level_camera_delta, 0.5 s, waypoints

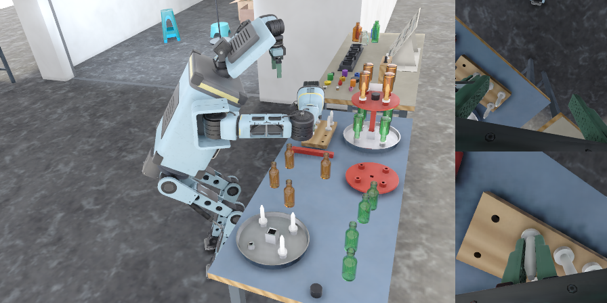R 301 946 1601, 1 100 0, -32 0 95, 13. L 163 702 1767, 0 100 0, -10 0 99, 110. Base. Camera 995, -6 54 84, 99 11 0

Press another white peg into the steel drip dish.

R499465500500500500487 B500500500
